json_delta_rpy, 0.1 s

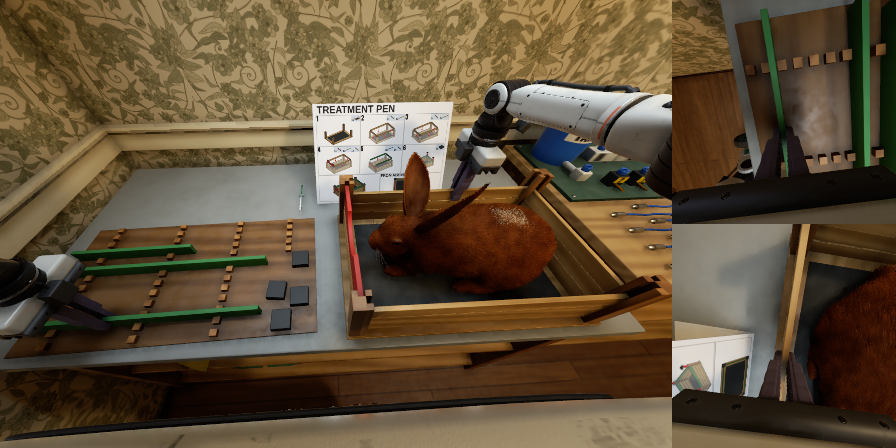R 610 -371 902, 0 0 -100, -100 0 0, 9. L 326 492 833, -1 0 -100, 100 3 -1, 9. Base. Head -3 50. Camera 147 -4 1340, 64 -3 -76, -5 -100 0

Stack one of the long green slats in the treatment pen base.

{"right": {"grip": 0.21}, "left": {"grip": 0.00}}
